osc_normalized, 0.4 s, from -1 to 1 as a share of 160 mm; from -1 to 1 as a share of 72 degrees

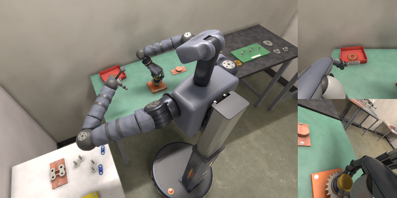R 478 -85 99, 0 0 -100, -83 -56 0, 35, tips 16 21 124, 24 71 125, 6 71 125, -10 40 60, -21 40 54. L 508 196 181, 10 -52 -85, -98 -18 0, 96, tips 15 12 123, 24 -106 124, 6 -106 126, -10 -40 66, -21 -39 59. Base. Camera -281 502 1031, 52 -35 -78, -58 -81 -3

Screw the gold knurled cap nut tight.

[0.001, -0.001, -0.003, 0.000, -0.001, -0.188, 0.60, 0.018, 0.129, -0.068, -0.005, -0.066, -0.025, -0.005, -0.065, -0.027, -0.005, 0.010, -0.011, -0.005, 0.006, -0.014, 0.000, 0.000, 0.000, 0.000, 0.000, 0.000, -1.00, 0.000, 0.000, 0.000, 0.000, 0.000, 0.000, 0.000, 0.000, 0.000, 0.000, 0.000, 0.000, 0.000, 0.000, 0.000, 0.000, 0.000, 0.000]
